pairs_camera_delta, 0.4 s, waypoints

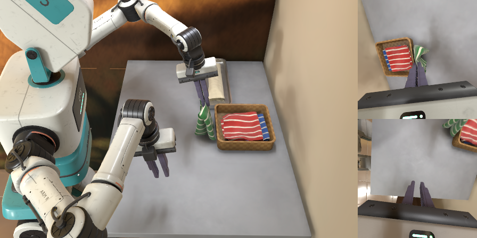R -50 152 1001, 17 65 74, 99 -13 -12, 19. L 94 -59 1227, 24 71 66, -97 18 17, 3. Base. Camera 938, 0 -73 -68

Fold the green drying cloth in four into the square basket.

R: position x=+0 y=+0 z=+0 | L: position x=+22 y=+11 z=+12 rotation rx=+0.0 ry=+1.1 rz=-1.2 grip=-3 | base forward=+0 left=+0 turn_left=+0.0
